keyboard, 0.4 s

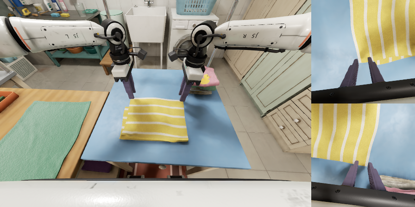R 129 375 338, -6 100 -5, 4 5 100, 31. L -116 375 355, 5 100 -6, -5 -5 -100, 31. Base. Head 0 52. Camera 1228, 0 79 61, 100 0 0

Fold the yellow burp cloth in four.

R> f26 w4 z3 L> a1 f26 w4 z3
